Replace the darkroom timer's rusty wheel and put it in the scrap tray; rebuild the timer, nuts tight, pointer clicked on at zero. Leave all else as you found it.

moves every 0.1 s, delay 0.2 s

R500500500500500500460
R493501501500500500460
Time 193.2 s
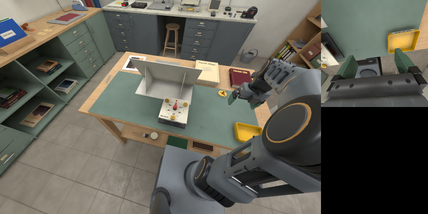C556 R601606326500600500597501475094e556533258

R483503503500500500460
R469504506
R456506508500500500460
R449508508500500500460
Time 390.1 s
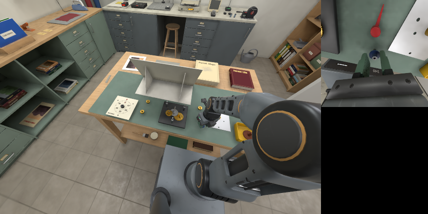C556 R564644316500600500597500523028e552532259

hold
hold
R500500499500500500472
hold
R500500500
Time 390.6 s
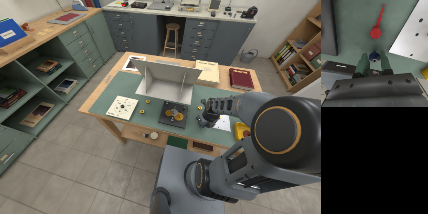C555 R564645316500600500597500523028e552533260

hold
hold
hold
hold
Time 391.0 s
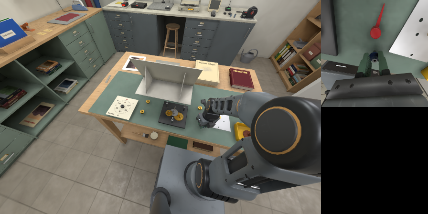C556 R564645315500600500597500523012e552533260

hold
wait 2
R500490500
R500479500
R499475501
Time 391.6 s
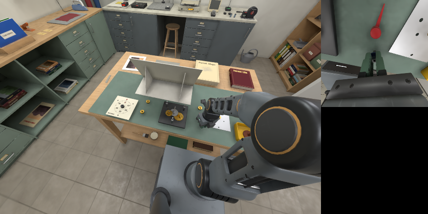C556 R564645315500600500597500523011e552532258

R496478503
R486478508
R474477514
R464477520
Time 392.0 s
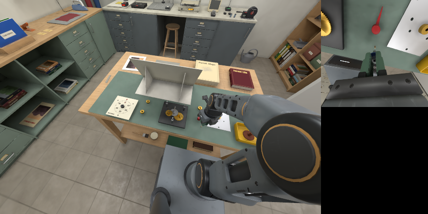C556 R562635316500600500597500523011e550532251

R459477523
R456478524
R455481524
R454484525
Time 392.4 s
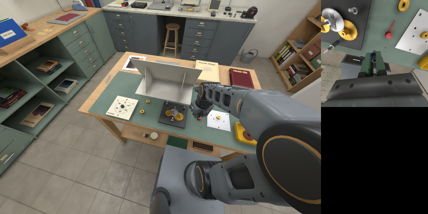C556 R547625324501600500597499523011e549532253

R453488525
R453495526
R455504525
R464517520
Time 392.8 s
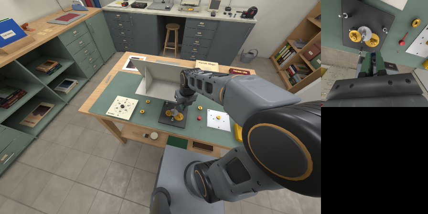C555 R530619333501600500597499523011e547533259

R474527514
R486527507
R495521503
R500512500
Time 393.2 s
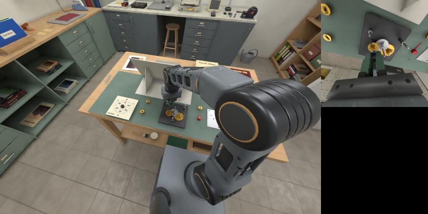C556 R513626342501600499597500523011e540536274

hold
hold
hold
hold
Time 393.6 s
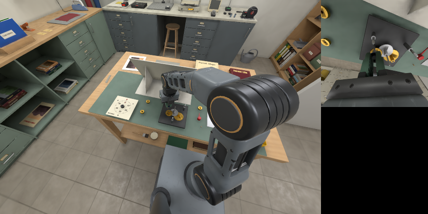C555 R513630342500600500597500523011e540537275

R500501501
R500503500
R500504500
R500505500
R500506500
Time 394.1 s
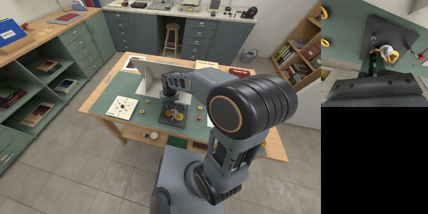C556 R513631342500600500597500523011e539537275

R500506500
R500506500
R500506500
R501506500
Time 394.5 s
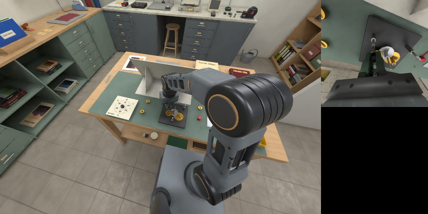C555 R513634343500600500597500523011e539538277

R501505500
R500505500
R500506500
R500506500
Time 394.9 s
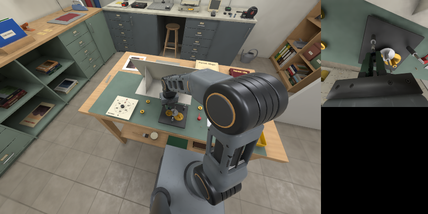C556 R513636343500600500597500523011e538538278

R500506500
R500505499
R500505500
R500505500
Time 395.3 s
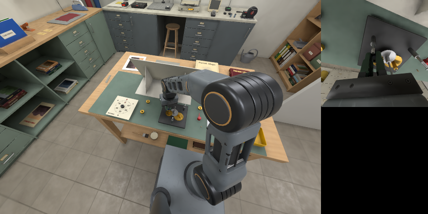C556 R513639342500600500597500523011e538539279

R500506500
R500506500
R500504500
hold
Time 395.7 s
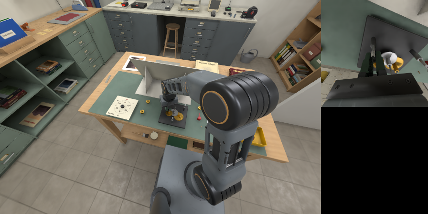C555 R513642342500600500597500523011e537540281

hold
R500501500500500500512
hold
hold
hold
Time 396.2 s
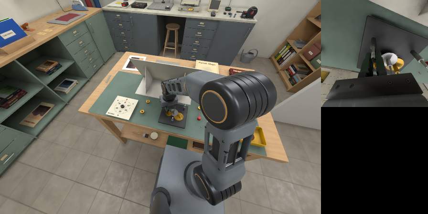C555 R513642343500600500597500523011e537540281

hold
hold
R500494500
R500483500
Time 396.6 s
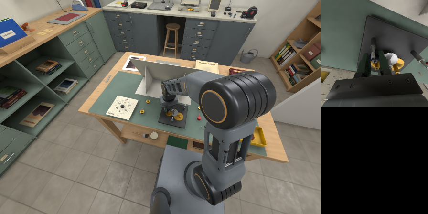C556 R513642342500600500597500523023e537540281

R501472500500500500515
R501466500
R506469499500501500500
R515478498500502500500
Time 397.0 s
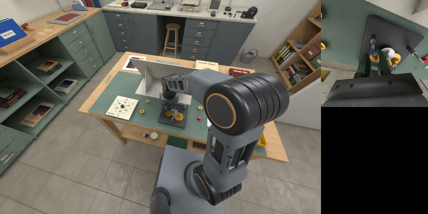C556 R513634342500600500597500523023e539538277

R529489496500504500500
R543498494500506500500
R551504493500507500500
R553508493500509500500
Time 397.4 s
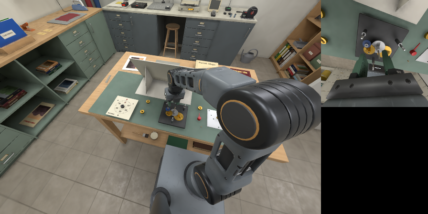C555 R524626341500600500598500518038e544535269

R553510492499510500500
R553512492499510499500
R553513493500511499500
R552513493500511499500
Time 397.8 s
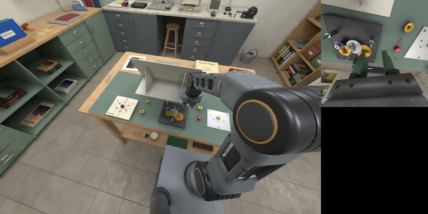C555 R547630338499600500600501504038e549534267

R552514492500511499500
R552515493500511499500
R551516493500510500500
R551517493500509500500
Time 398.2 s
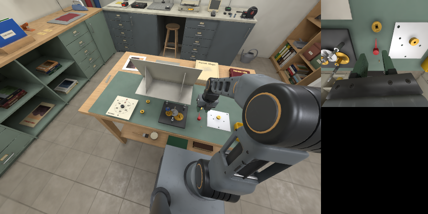C555 R569636335500600500599500488038e554535269

R549517493500508499500
R544516494500506499500
R533514496500504499500
R520513497500503499500
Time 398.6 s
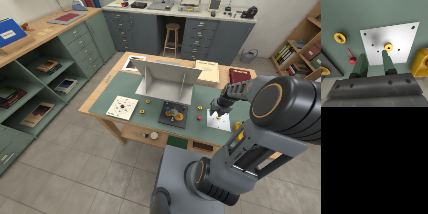C556 R589642332499600500597501477038e562537274

R509509499
R503504500
R501501501
hold
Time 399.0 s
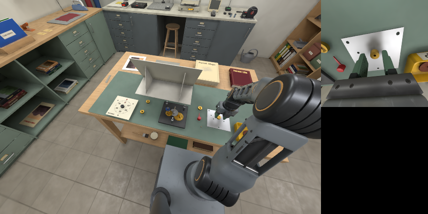C556 R595646331500600500597500474038e565539277

hold
hold
R500505500
R500510500
R500511500
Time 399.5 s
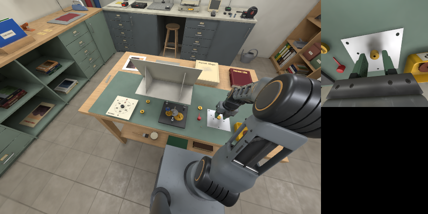C555 R595647332500600500597500474038e566539277

R500508500
R500505500
hold
hold
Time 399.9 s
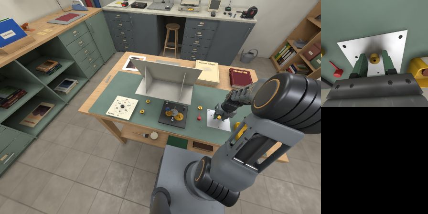C556 R595651332500600500597500474038e567540279

R500499500500500500462
hold
R500500500
hold
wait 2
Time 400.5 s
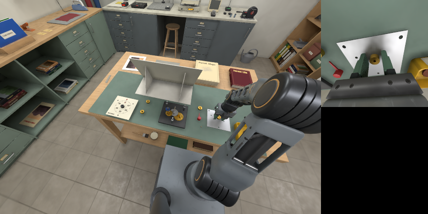C556 R595651332500600500597500474025e567540280

hold
hold
R497490500
R493479500
R480471502
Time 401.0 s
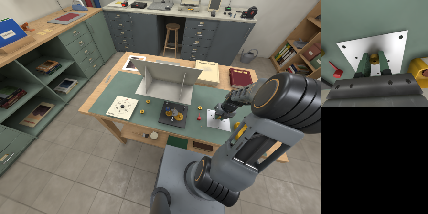C556 R595650331500600500597500474023e566540279

R468469503
R459471504
R455475504
R452480505
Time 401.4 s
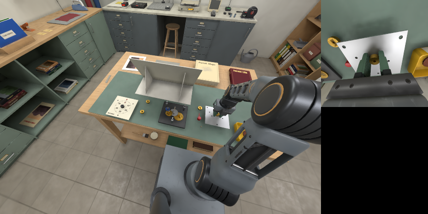C556 R585638332501600500597499474023e558535270

R451482505
R451485504
R450486504
R449488505
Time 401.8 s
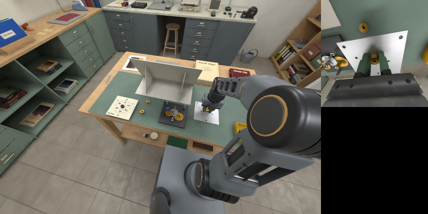C556 R565630334501600500597499474023e552533264

R449489505
R449491505
R449493505
R454497505
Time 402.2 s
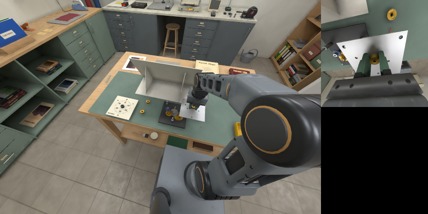C556 R543625336501600500597499474023e548533263

R461500504
R475504503
R487507501
R496506501
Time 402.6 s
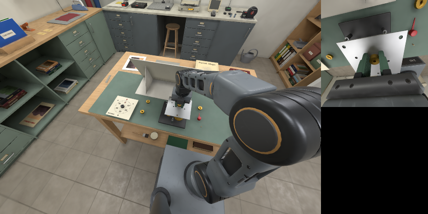C556 R525624337501600500597499474023e545534266

hold
R500500500
hold
hold
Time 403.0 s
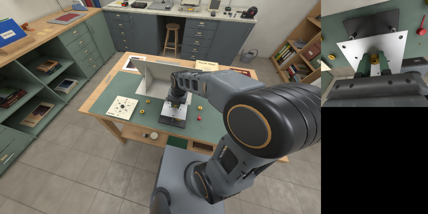C556 R523626338500600500597500474023e544534268

hold
R500500500
R500502500
R500504500
R500505500
R500505499
R500505499
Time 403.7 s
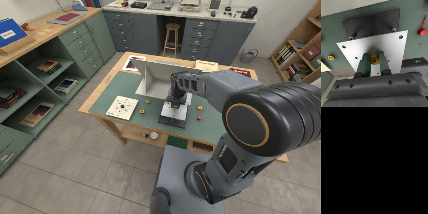C556 R523628338500600500597500474023e544535268

R500505500
R500505500
R500505500
R500505500
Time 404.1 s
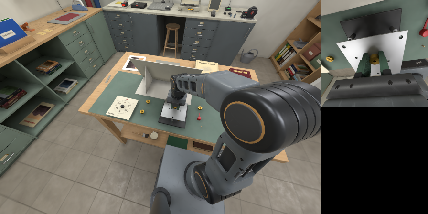C556 R523631338500600500597500474023e543535270

R500505500
R500505500
R500505500
R500505500
